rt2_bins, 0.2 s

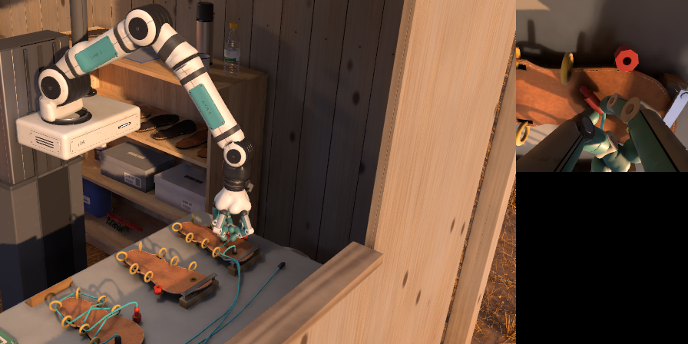R 619 51 53, -1 -9 -100, 65 -76 7, 37, tips 0 25 106, 10 -3 148, 16 22 108, -16 22 108, -11 -3 149. Base. Camera 1417 -1241 975, -44 79 -43, 86 51 7

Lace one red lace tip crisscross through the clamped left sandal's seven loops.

0 129 137 128 121 127 166 196 128 128 128 128 128 128 128 128 128 128 128 128 128 128 128 128 128 128
